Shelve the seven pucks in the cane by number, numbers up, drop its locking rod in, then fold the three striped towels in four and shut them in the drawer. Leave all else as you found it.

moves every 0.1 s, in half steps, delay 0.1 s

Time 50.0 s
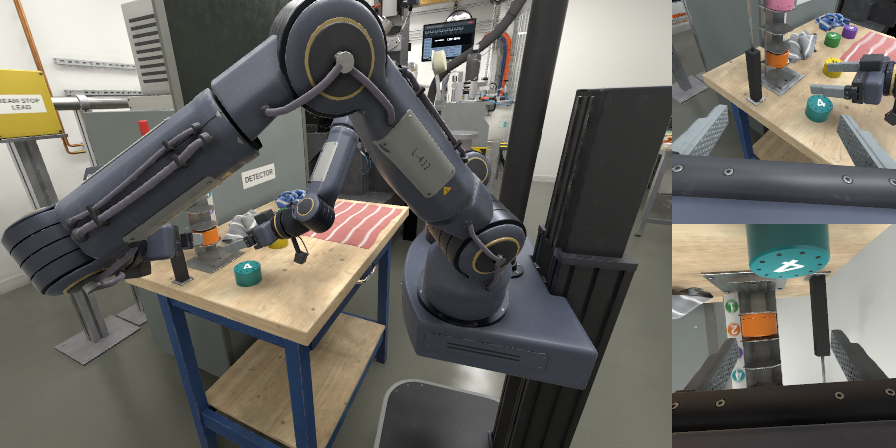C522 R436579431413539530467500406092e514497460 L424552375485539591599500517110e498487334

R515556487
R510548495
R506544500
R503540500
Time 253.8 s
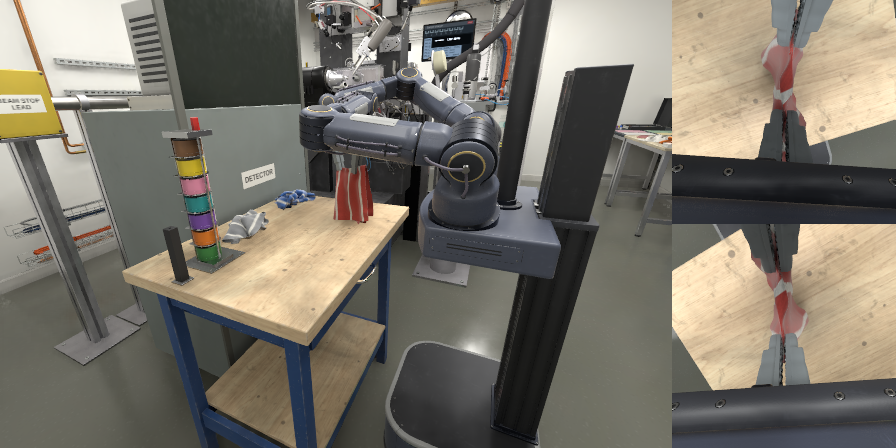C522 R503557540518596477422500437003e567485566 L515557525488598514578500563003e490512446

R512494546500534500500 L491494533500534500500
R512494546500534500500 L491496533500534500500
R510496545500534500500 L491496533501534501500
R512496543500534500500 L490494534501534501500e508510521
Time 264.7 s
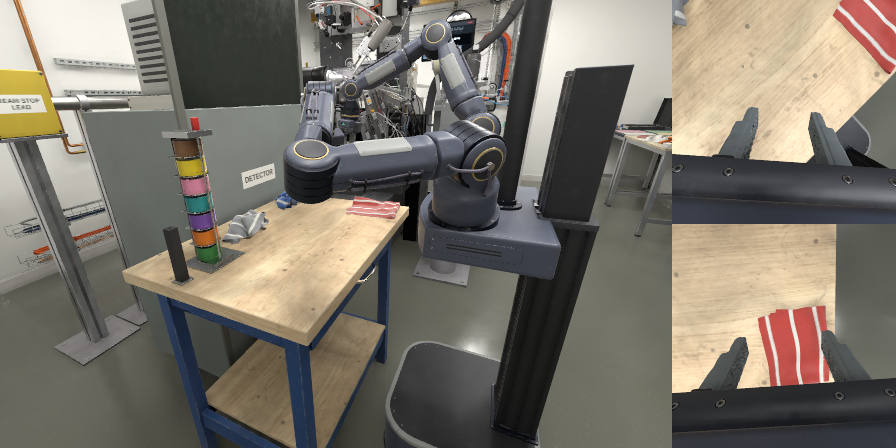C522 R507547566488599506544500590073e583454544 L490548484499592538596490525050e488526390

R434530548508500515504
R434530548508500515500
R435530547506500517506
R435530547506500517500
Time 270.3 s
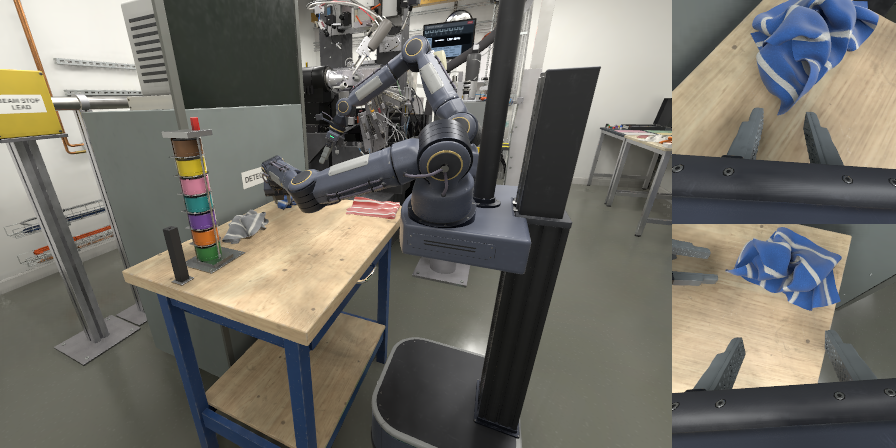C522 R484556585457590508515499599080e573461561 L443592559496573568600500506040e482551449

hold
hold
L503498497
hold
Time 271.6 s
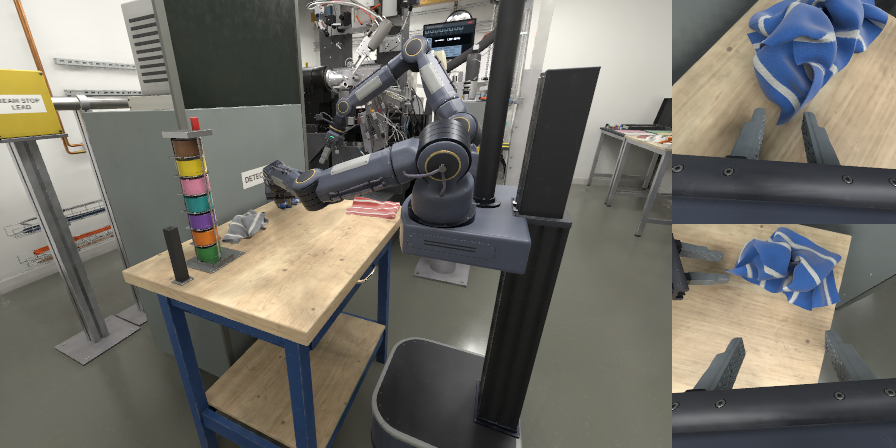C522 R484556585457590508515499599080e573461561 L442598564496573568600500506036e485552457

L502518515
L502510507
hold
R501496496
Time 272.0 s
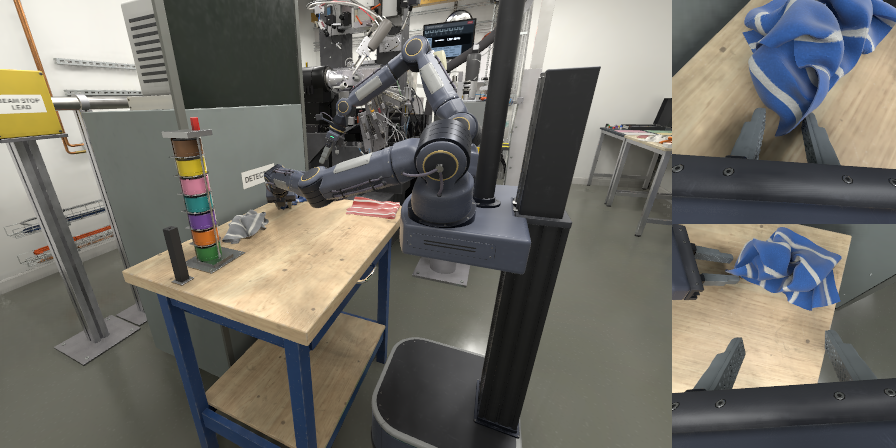C522 R484556585457590508515499599080e573461561 L442601567496573568600500506036e487552461

hold
hold
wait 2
L501496496
hold
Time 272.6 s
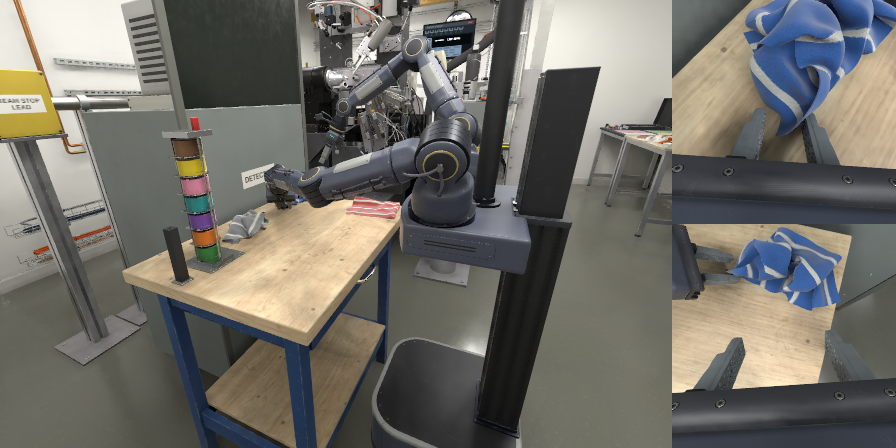C522 R484556585457590508515499599080e573461561 L442601567496573568600500506036e487552460

L501498496
hold
hold
L503498497500500500464
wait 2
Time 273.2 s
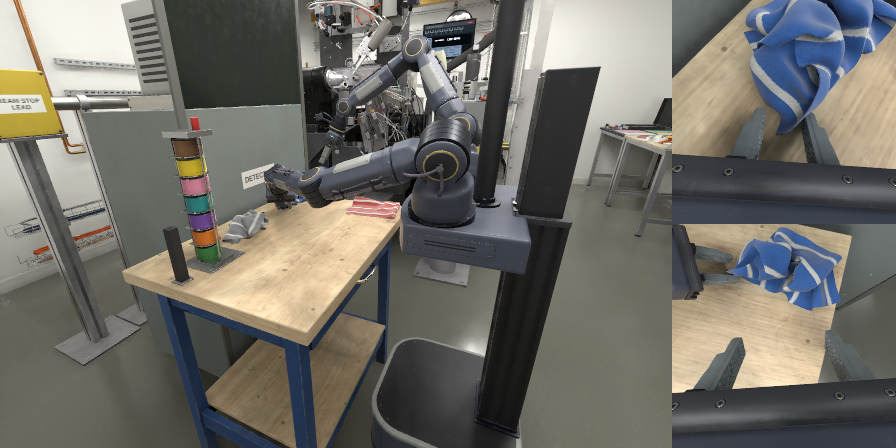C522 R484556585457590508515499599080e573461561 L442601566496573568600500506036e487552460

hold
hold
hold
hold
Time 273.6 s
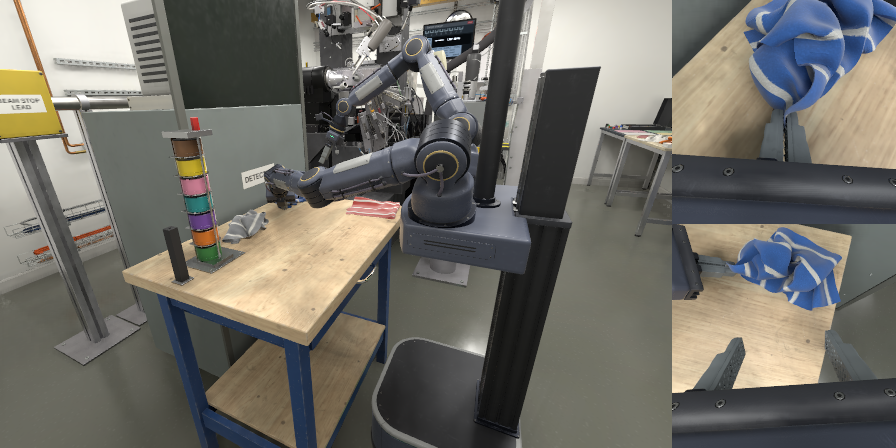C522 R484556585457590508515499599080e573461561 L442601566496573568600500506002e487552460

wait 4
R521496495490488505500 L507464498
R542492493483476509500 L514432499e485480486
R552488494482474511500 L518420501e485476489
R551486492481474509500 L520420502e487470493
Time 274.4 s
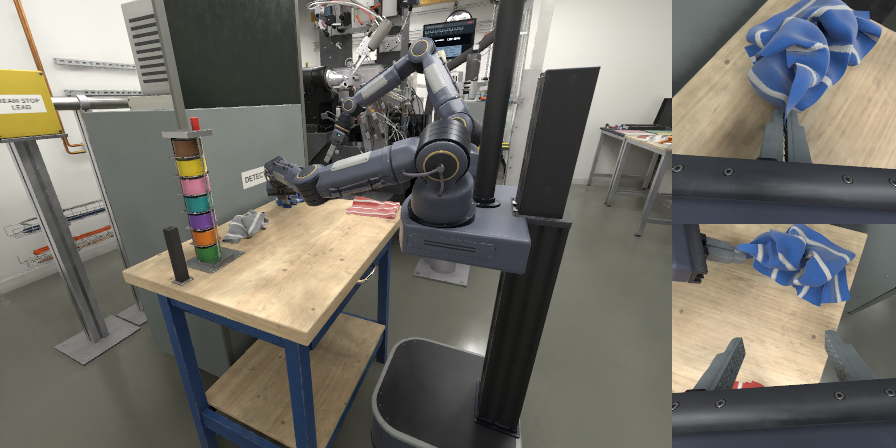C522 R490555584453588496504507600080e580462565 L444592566495573568600500506002e485549458

R552486491479474508500 L518420501e488468495
R549486491481474509500 L517422499
R551488489479472511500 L517418499
R549488488479472511500 L518418495
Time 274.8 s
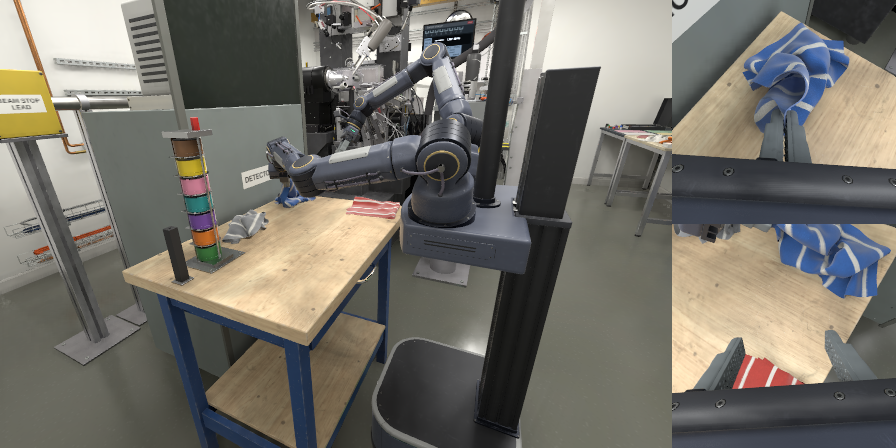C522 R501552582450582473483521596080e593465572 L447575567495573568600500507002e482543456

R543492485481474509500 L519422491e491466495
R540494483481474509500 L519422488501502499500e493470493
R535496483482474511500 L522426485503506497500e493472493
R530498482484476515500 L523424483501510496500e496470496
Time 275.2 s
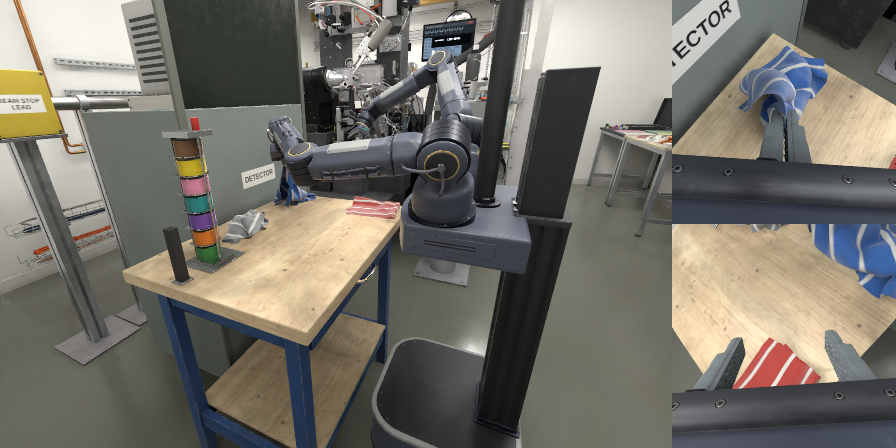C522 R510551580452573452463532587080e601470577 L451558565496573568600500506002e479534454

R525500479485480522500 L525424479501514496500
R519500479487482526500 L527424476501514496500
R515500478490484526500 L527426473504512496500
R513502480491484527500 L527428471504512496500
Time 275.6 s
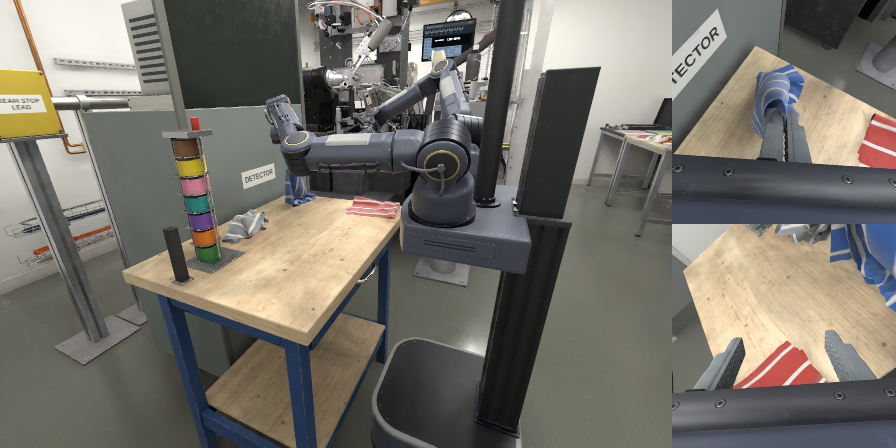C522 R515551576449559437444533576080e606477583 L457542561505572569600497497002e478527451

R512504478490484529500 L527428468501514496500e498476490
R510504477488484527500 L527426468501514496500
R509506476488484527500 L527428471503514494500
R506506473490484529500 L528426469503514494500
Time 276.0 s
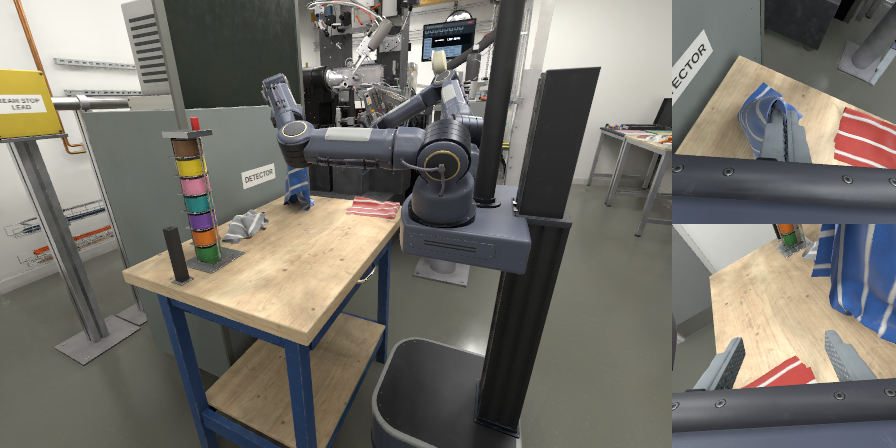C522 R517552572447543427430525566080e611486587 L462526555514571569599494487002e477521448

R509508473490484529500 L527428471503514494500e503470500
R509508473488482527500 L527428471501514496500e506470503
R507508474488484527500 L527430468501514496500e506470500
R507506474490484529500 L528428463501512496500e505470494
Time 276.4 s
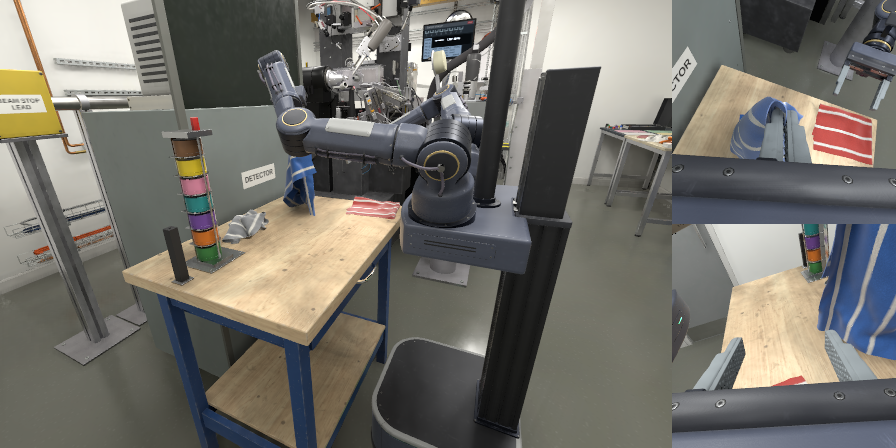C522 R519554566450522416416512553080e613503593 L469508548524569568596490476002e477512447

R509506476491484527500 L529434459503512494500
R509508476491484524500 L532436453503514494500
R506504484494490516500 L530442449504512498500
L532446445504510504500
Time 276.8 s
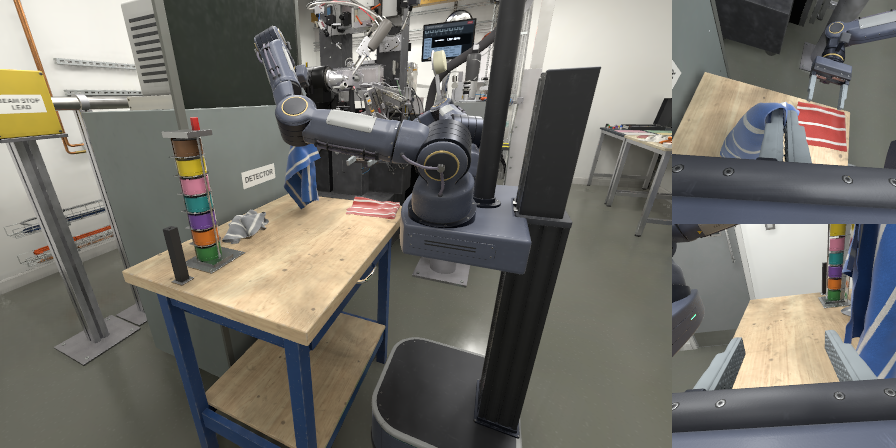C522 R520556562456509411410500544080e613512595 L474496540532567567594488468002e478507445

R501498496 L530452441504508504500e494488471
L530456438504508504500e494494468
L530462435506508505500e494496459
L530464432506508505500
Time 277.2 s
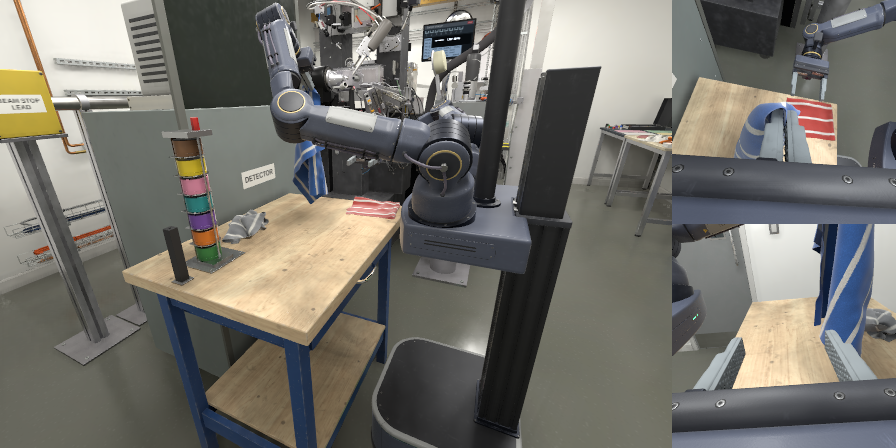C522 R520556561456508410410500544080e612513596 L481486528533566568592492462002e476504437

L531466431504506504500e498484446
L531466434503506506500e502480442
L531466431505508507500e503480446
L530468435504508504500e509476437
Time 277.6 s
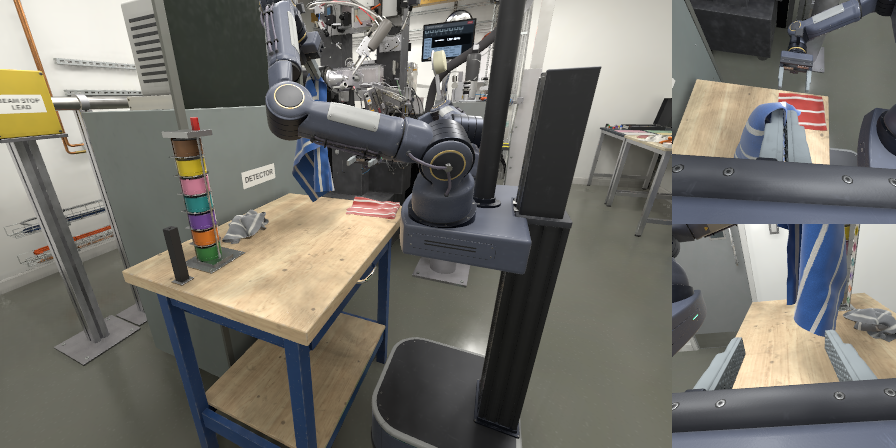C522 R520556561456508410410500544080e612513596 L487479513533565568591498458002e476501425

L517482461
L506492484501502501500
hold
hold
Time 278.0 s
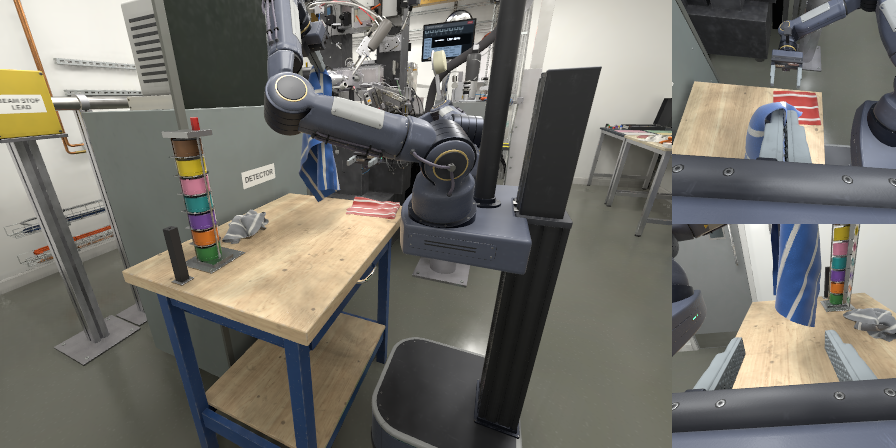C522 R520556561456508410410500544080e612513596 L490476506534564569590500456002e477498416

hold
hold
hold
hold
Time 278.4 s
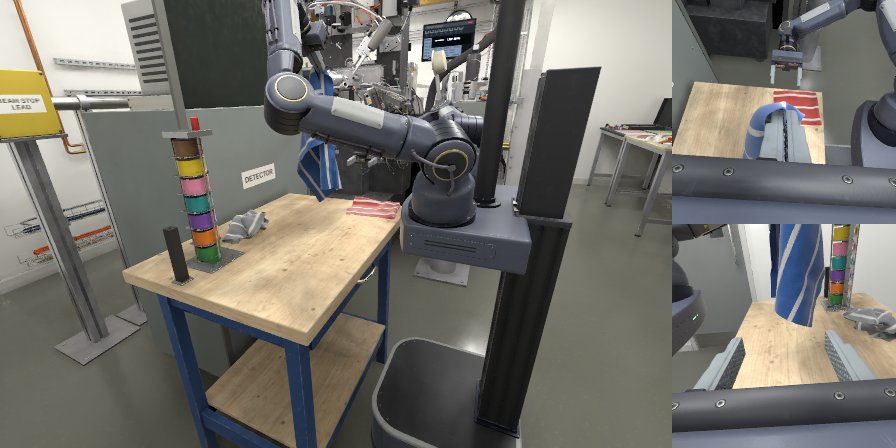C522 R520556561456508410410500544080e612513596 L490476506534564569590500456002e477498416

hold
hold
hold
hold
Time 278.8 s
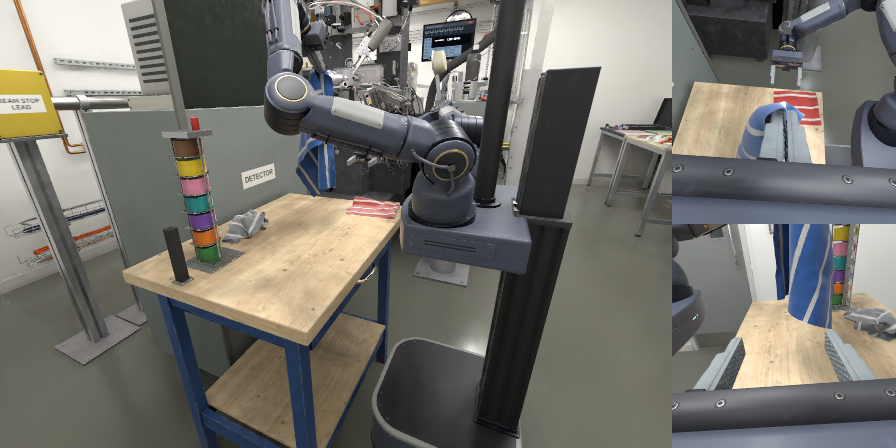C522 R520556561456508410410500544080e612513596 L490476506534564569590500456002e477498416

hold
hold
hold
hold
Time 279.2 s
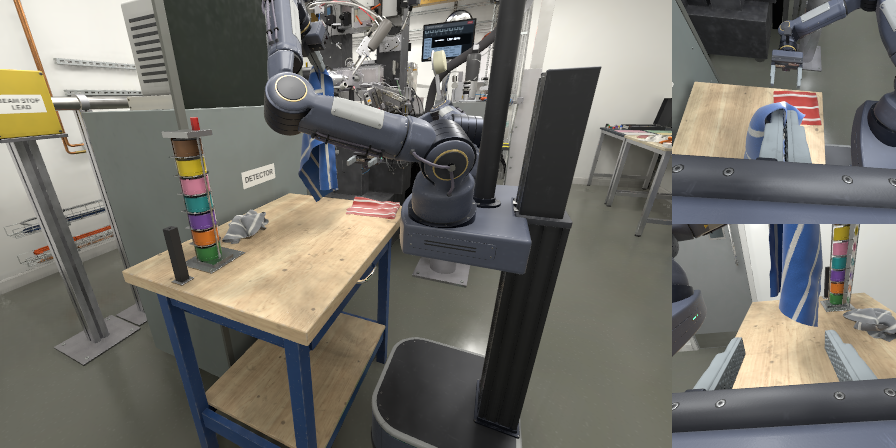C522 R520556561456508410410500544080e612513596 L490476506534564569590500456002e477498417

hold
hold
hold
hold
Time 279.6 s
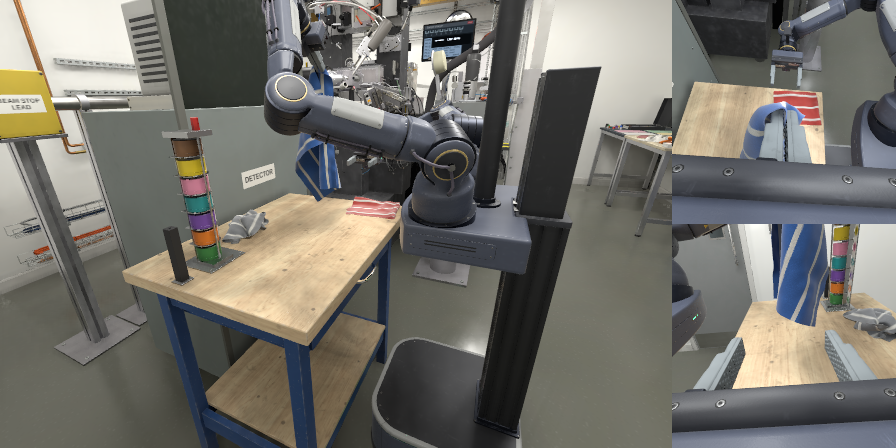C522 R520556561456508410410500544080e612513596 L490476507534564569590500456002e477498417

hold
hold
hold
hold
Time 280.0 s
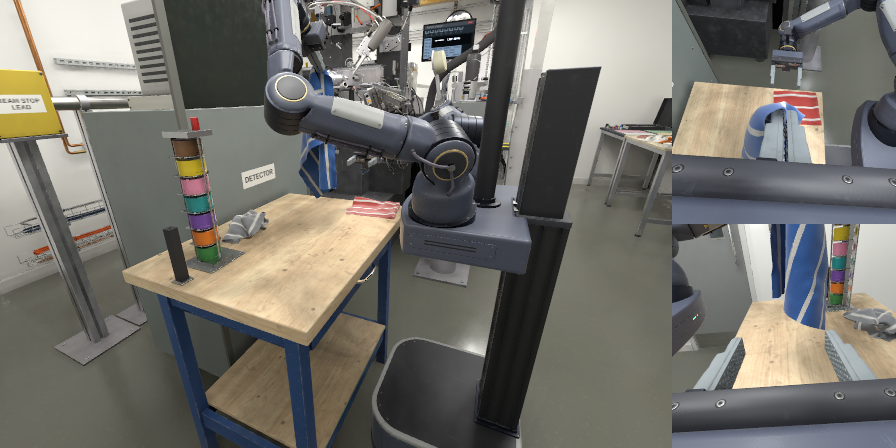C522 R520556561456508410410500544080e612513596 L490476507534564569590500456002e477498417

hold
hold
hold
hold
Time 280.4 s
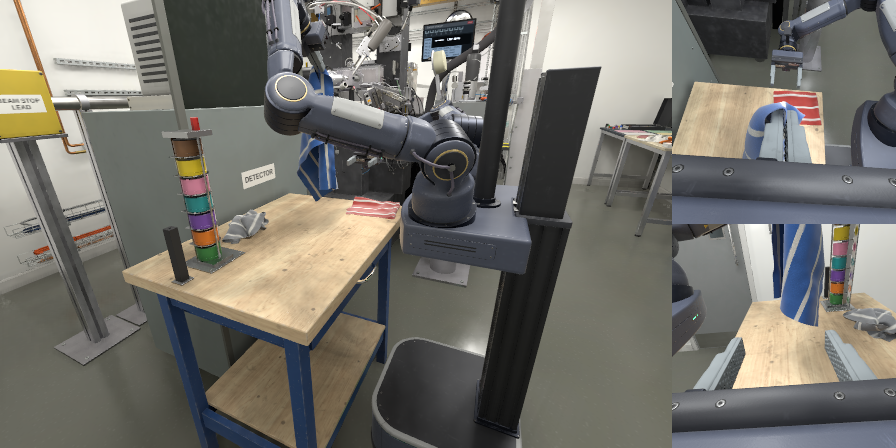C522 R520556561456508410410500544080e612513596 L490476507534564569590500456002e477498417

hold
hold
hold
hold
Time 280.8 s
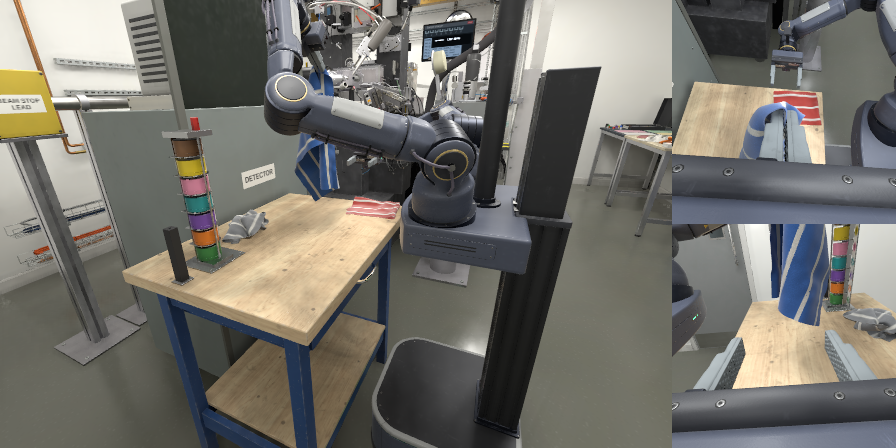C522 R520556561456508410410500544080e612513596 L490476507534564569590500456002e477498417

hold
hold
hold
hold
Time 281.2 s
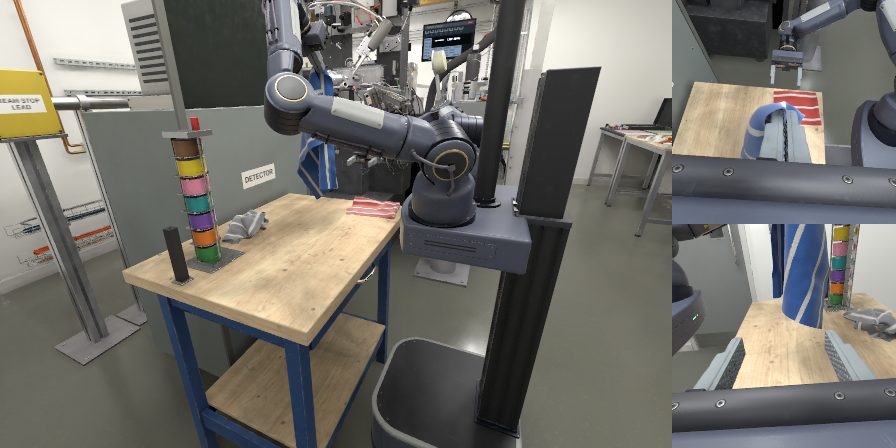C522 R520556561456508410410500544080e612513596 L490476507534564569590500456002e477498417

hold
hold
hold
hold
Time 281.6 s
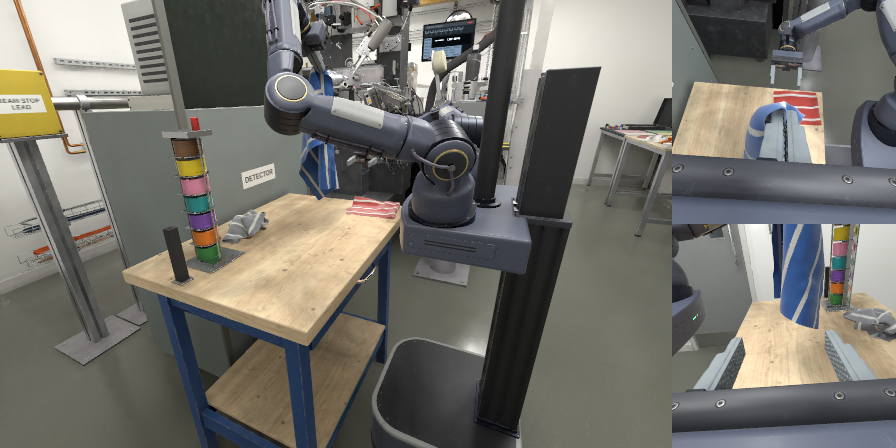C522 R520556561456508410410500544080e612513596 L490476506534564569590500456002e477498416

hold
hold
hold
hold
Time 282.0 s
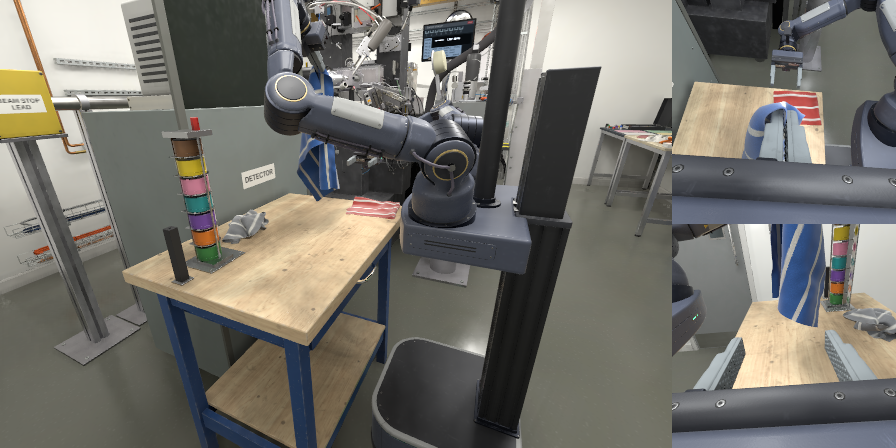C522 R520556561456508410410500544080e612513596 L490476507534564569590500456002e477498416

hold
hold
hold
hold
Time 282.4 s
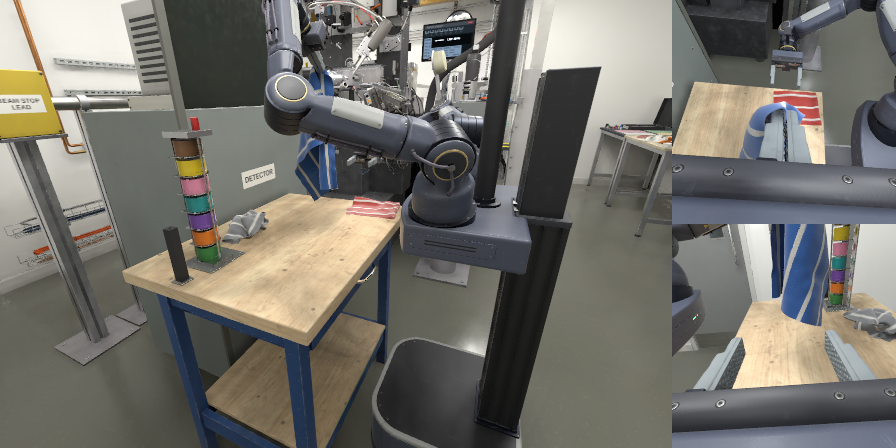C522 R520556561456508410410500544080e612513596 L490476507534564569590500456002e477498417

hold
hold
hold
hold
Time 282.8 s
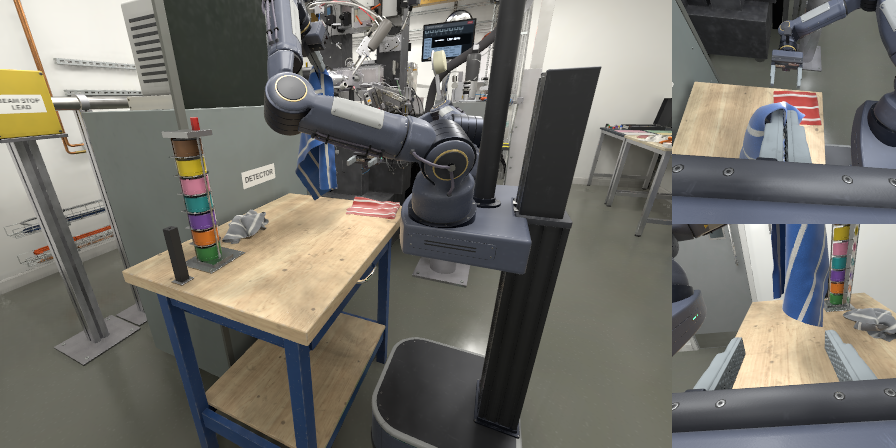C522 R520556561456508410410500544080e612513596 L490476507534564569590500456002e477498417

hold
hold
hold
hold
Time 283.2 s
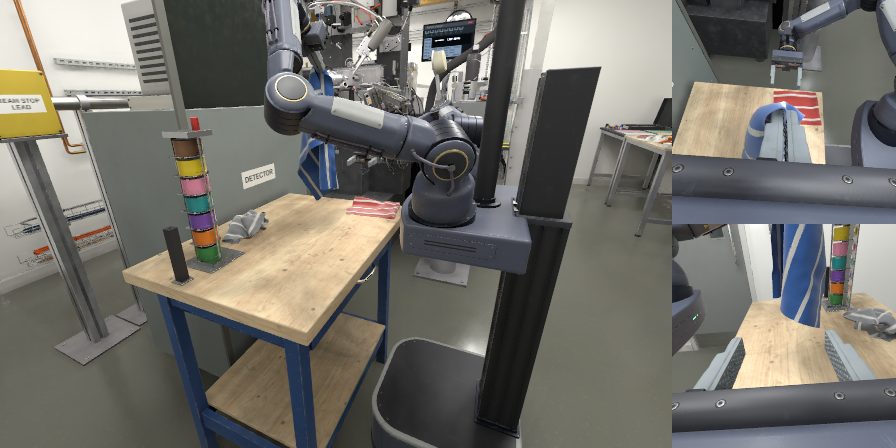C522 R520556561456508410410500544080e612513596 L490476507534564569590500456002e477498417

hold
hold
hold
hold
hold
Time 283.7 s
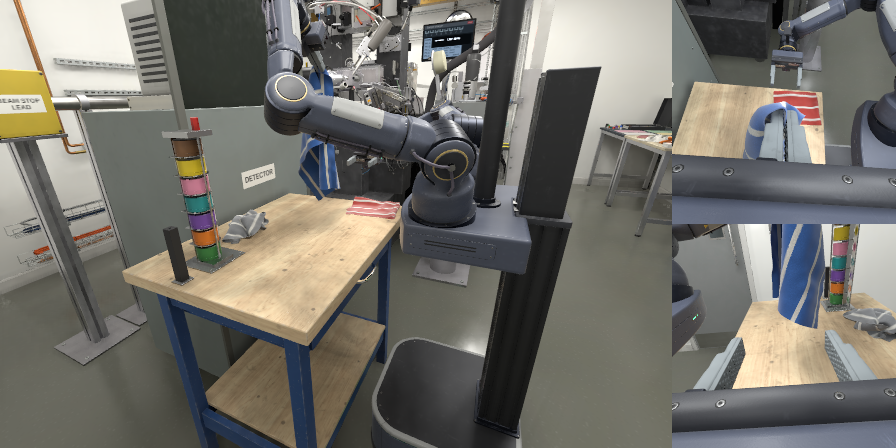C522 R520556561456508410410500544080e612513596 L490476507534564569590500456002e477498416

hold
hold
hold
hold
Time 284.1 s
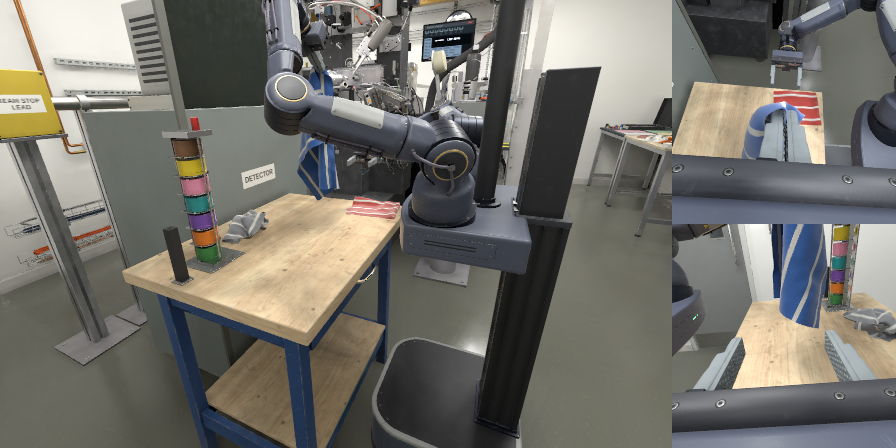C522 R520556561456508410410500544080e612513596 L490476507534564569590500456002e477498416

hold
hold
R497488494500502500497 L497498500500486500500
R492478488500504500495 L493498502500472500500
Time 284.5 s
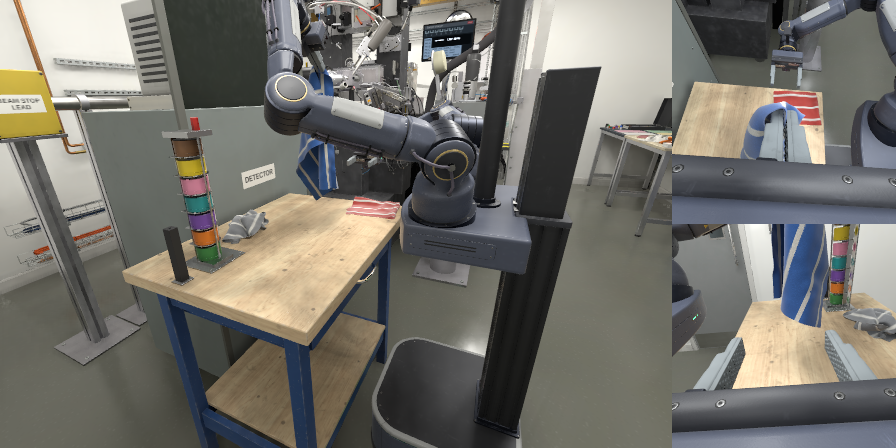C522 R520556561456508411410500544080e612513596 L490476507533564569590500457002e477498416

R492474485500504500505 L493498502501468501500
R491472486500502500497 L492500503501466501500
R490472488500502500500 L489500503500466500500e509486476
R491474486500504500494 L490498502501468499500e509484481
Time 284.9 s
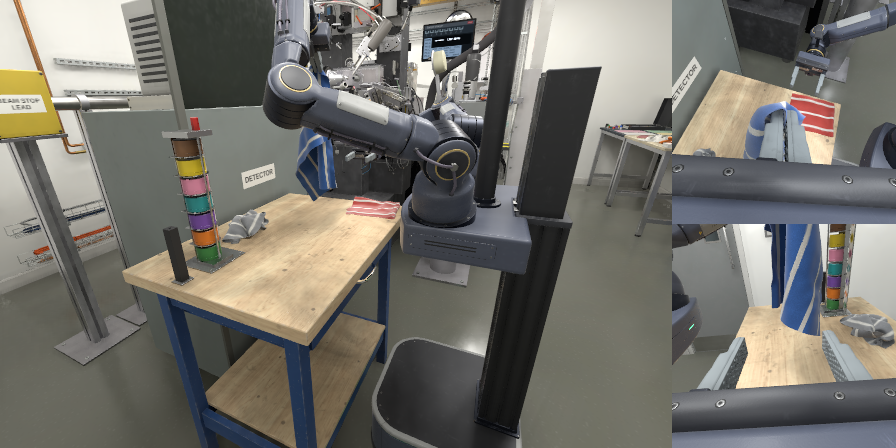C522 R518550559454508412411500546075e613510595 L488476508515564575598500481002e479495410

R492474488500504500504 L492498503500468500500e513478480
R492474488500504500500 L492498500500466500500e516472479
R491474486501504501497 L492498500500466500500
R491474486500504500495 L490498502501466501500
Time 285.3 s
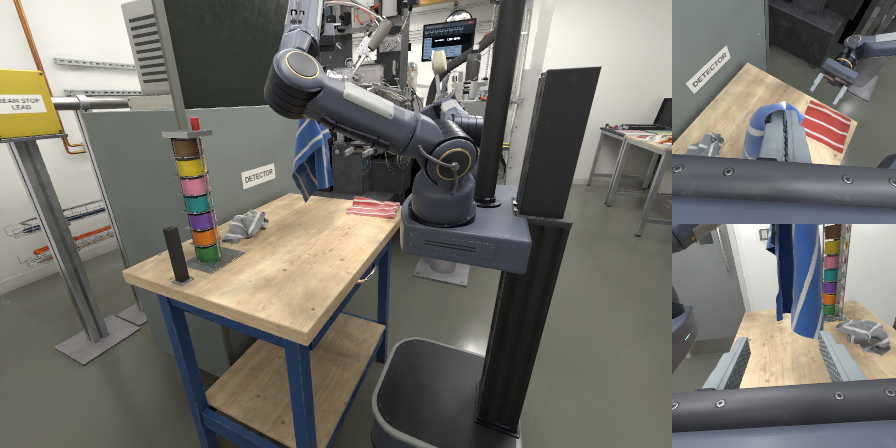C522 R516545556451508413413500549069e613506594 L485476509496564576600500506002e482490406

R492474488 L490498502501466501500
R492472488500502500490 L490498499500466500500
R490472488501504501500 L490498499500466500500e521468498
R491474486 L493498499500466500500
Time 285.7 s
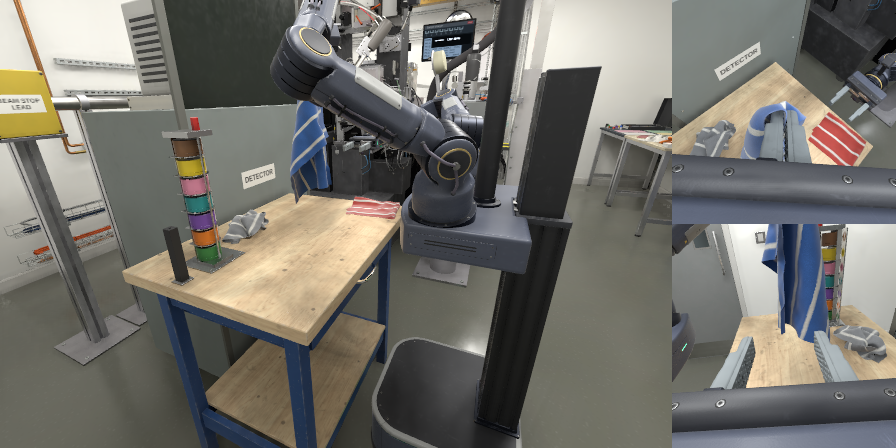C522 R513539554449509414414500551059e614503593 L483476510476564573595500531002e487482402

R492474488500504500500 L493498499500468500500
R491474486500504500496 L491498498500466500500
R491474486500504500500 L491500498500466500500
R492474488 L491500498500468500500e522466515
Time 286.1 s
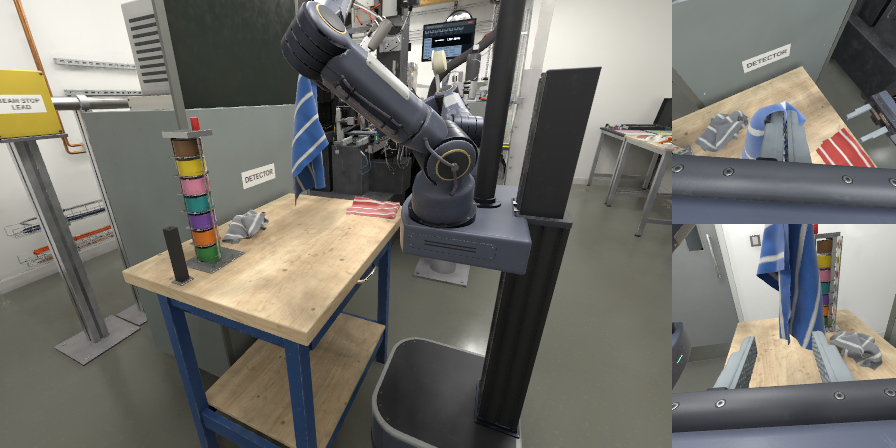C522 R511534551447509416415500553055e614499592 L480476510459564564584500554002e492474403

R492474488500504500500 L494500497500468500500e521470519
R491474486500504500495 L494498497500466500500
R492474488 L493498496500466500500
R492474488500502500500 L493498496500470500500
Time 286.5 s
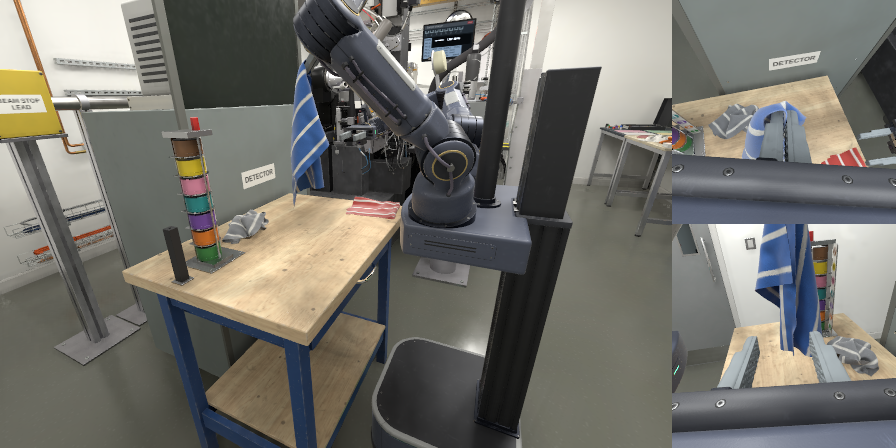C522 R509529549445509417417500555050e614496591 L479476510444565552568500573002e498466407

R494484492 L496498496501482501500
R500494494500502500500
hold
hold
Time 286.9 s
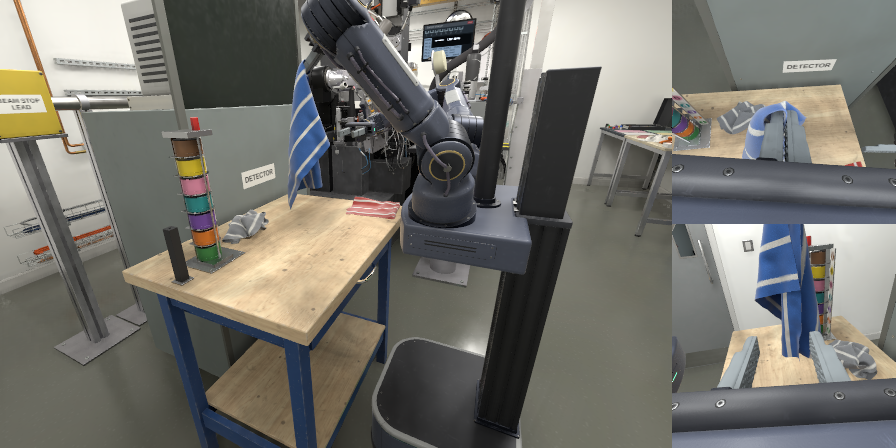C522 R508526548444509418417500556050e614493590 L478476510438564546559500581002e501463410

hold
hold
hold
hold
